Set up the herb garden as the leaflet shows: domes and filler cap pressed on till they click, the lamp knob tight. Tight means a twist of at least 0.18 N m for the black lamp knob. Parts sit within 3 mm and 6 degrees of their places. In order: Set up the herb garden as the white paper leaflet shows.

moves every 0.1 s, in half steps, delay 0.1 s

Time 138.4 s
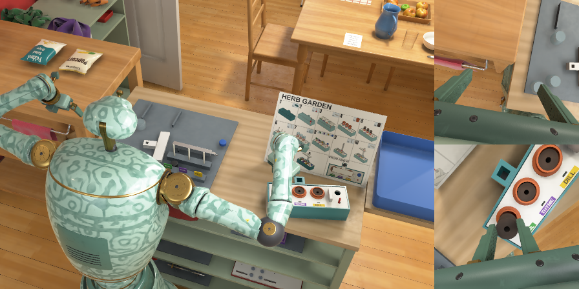C546 R567817511512599511568500426033e546791440 L359794578514589542595500469110e289779542

R501502498
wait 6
R498500499
hold
hold
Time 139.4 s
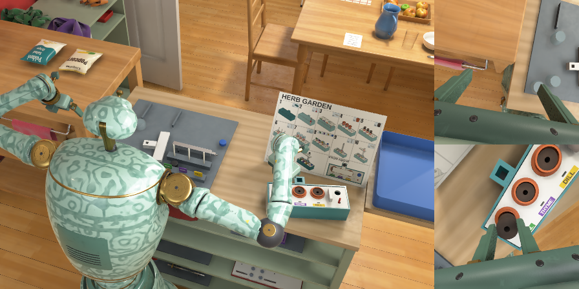C546 R568818510512599511568500426033e546792439 L359794578514589542595500469110e289779542

hold
R501500503499500497500
R500504504
R499506502498500499500
R500506500
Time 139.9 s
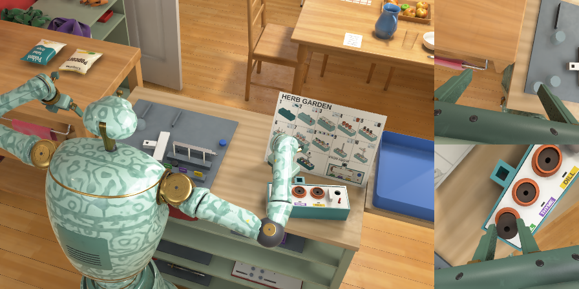C546 R568819511513599511568499426033e546792440 L359794578514589542595500469110e289779542

R500506500
R500506500
R498506499
R499506497
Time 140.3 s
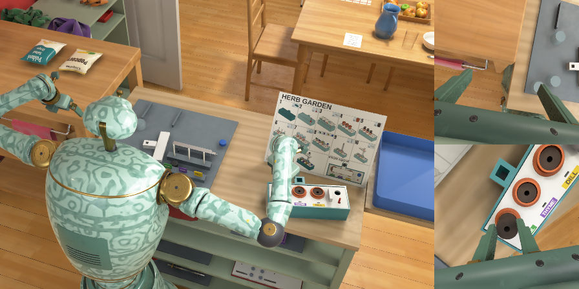C546 R568820511513599510568499426033e546792440 L359794578514589542595500469110e289779542

hold
R500500500
hold
hold
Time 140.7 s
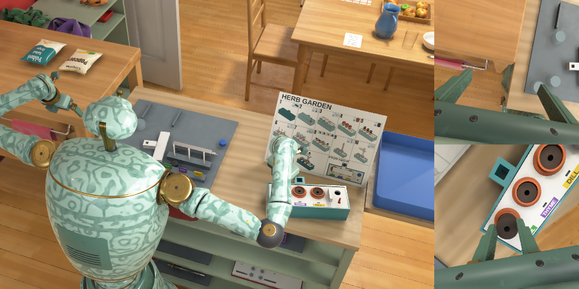C546 R568821511513599510568499426033e546793439 L359794578514589542595500469110e289779542

R500514500
R500530500
R501534498
R501528498
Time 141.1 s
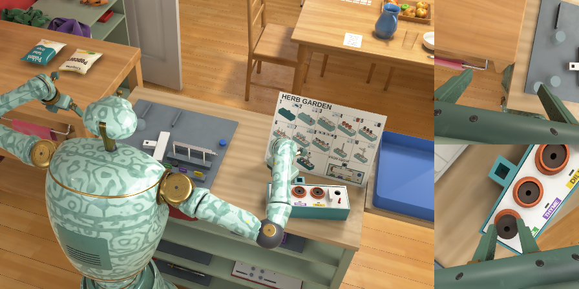C546 R568824511513599510568498426033e545793439 L359794578514589542595500469110e289779542

R498518499
hold
hold
hold
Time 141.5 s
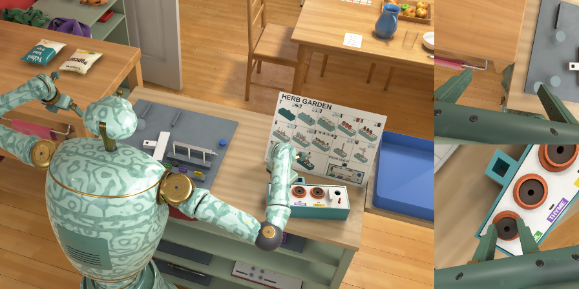C546 R567829511513599510568499426033e545794438 L359794578514589542595500469110e289779542

R501498498500500500513
hold
hold
hold
R494488504
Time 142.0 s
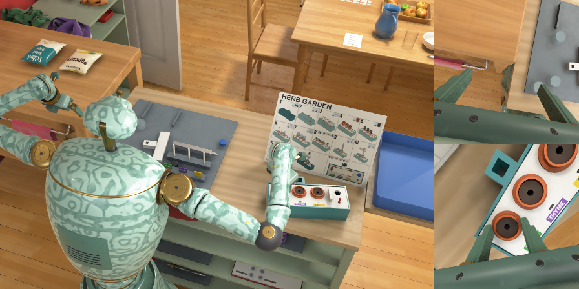C546 R568828511513599510568499426046e545794438 L359794578514589542595500469110e289779542

R485466509
R464456521497500501500
R436466534497500503500
R419480547496500505500
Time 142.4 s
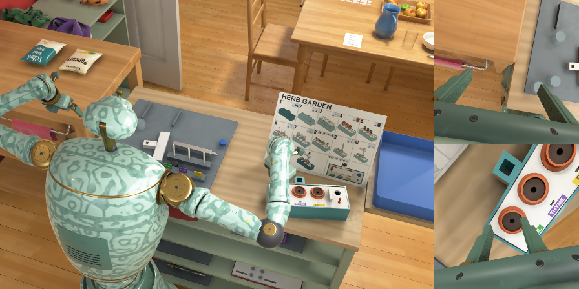C546 R564823513513599510567498426046e546792440 L359794578514589542595500469110e289779542

R413490550496500505500
R410494551495500506500
R410496551497500507500
R410496551497500505500
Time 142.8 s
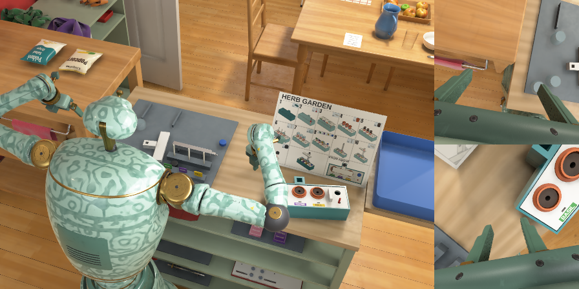C546 R546820524510599507567498426046e551786452 L359794578514589542595500469110e289779542

R410496551497500505500e511458578 Le500500500
R410496553497500507500e505454584
R412496552497500505500e499458588
R410498551497498505500e495466592
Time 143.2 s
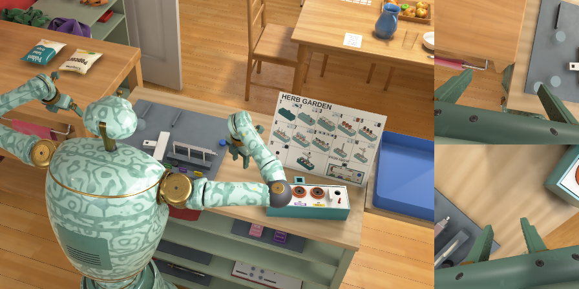C546 R527819535507600504567499426046e553777469 L359794578514590542595500469110e289779542

R410496551497498507500e487470595
R410500551497500507500
R412506552497500505500
R425516545497500505500
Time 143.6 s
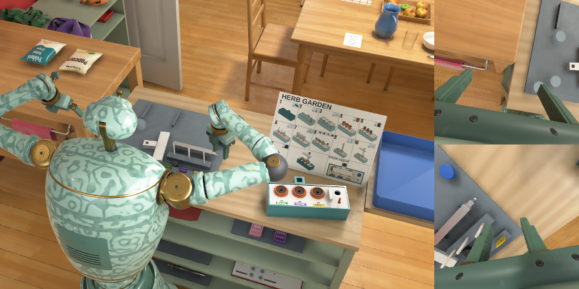C546 R508819547503600501568499426046e551770490 L359794578514589542595500469110e289779542

R446524530
R470522517500500504500
R487512509
hold
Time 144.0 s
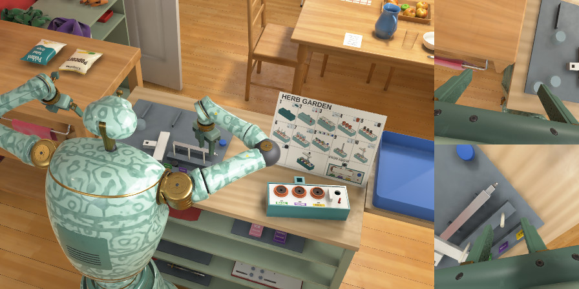C546 R496823554501600499568499427046e546770503 L359794578514590542595500469110e289779542

R498500499
hold
hold
R500500500
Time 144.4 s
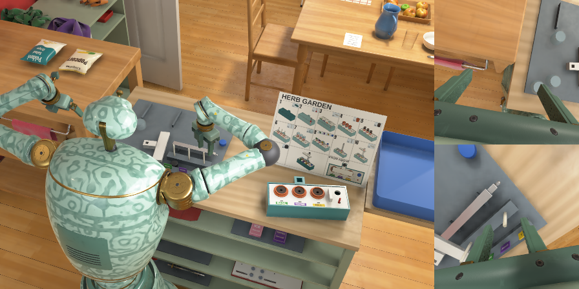C546 R495824554500600500568500427046e546771504 L359794578514589542595500469110e289779542

R496502500500500500476
R491506500
R489514499
R494522499
R498520499
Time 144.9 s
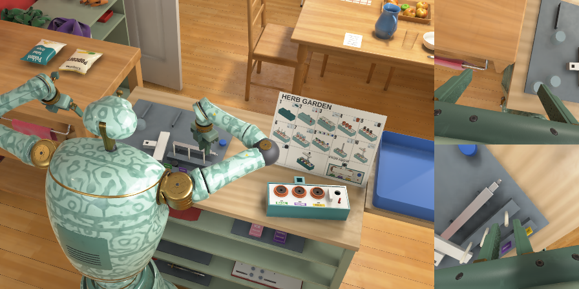C546 R494825554500600500568500427022e546772505 L359794578514589542595500469110e289779542

R501512498
R501504498
R500500500
R500500500
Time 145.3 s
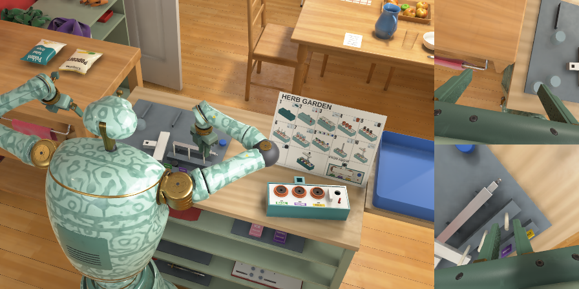C546 R493828554500600500568500427022e546773505 L359794578514589542595500469110e289779542

hold
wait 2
R500498500500502500478
hold
hold
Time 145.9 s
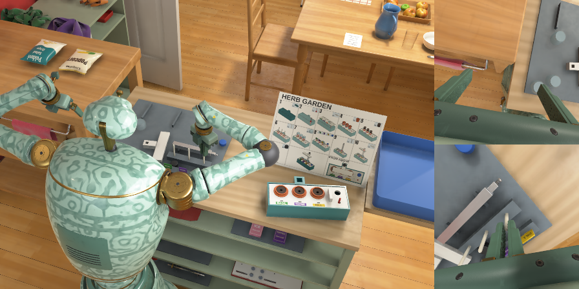C546 R493828554500600500567500426006e546773505 L359794578514589542595500469110e289779542

hold
R499482497
R499454497
R518436490
R549438479
